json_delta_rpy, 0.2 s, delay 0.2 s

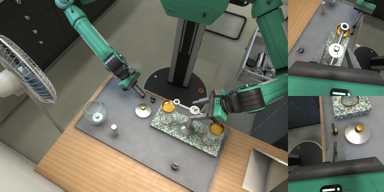R 498 -103 47, 8 70 -71, 99 -12 0, 7. L 598 162 209, 7 -70 -71, -99 -10 1, 56. Base. Camera 1035 119 925, -50 -20 -84, -36 93 0

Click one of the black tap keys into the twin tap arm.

{"right": {"position": {"x": 4.7, "y": -10.9, "z": 27.7}, "rotation": {"roll": 0.1, "pitch": -0.4, "yaw": -4.4}, "grip": 0.00}, "left": {"position": {"x": -4.5, "y": -8.7, "z": 23.5}, "rotation": {"roll": 1.6, "pitch": -0.2, "yaw": -1.0}}}
